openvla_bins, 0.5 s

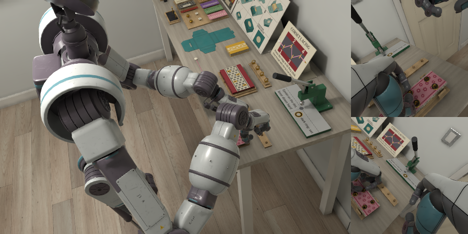R 302 73 1434, 17 67 72, 80 -52 29, 10, tips 24 36 133, 26 80 136, 8 55 93. L 269 43 1645, 15 79 60, -99 10 13, 1, tips 24 -42 134, 27 -72 136, 9 -55 79. Base. Camera 1293, -17 -67 -72

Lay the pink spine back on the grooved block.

128 128 128 128 128 128 22 128 128 128 128 128 128 128 128 128 128 128 128 128 128 128 22 128 132 128 127 123 128 128 130 136 128 128 128
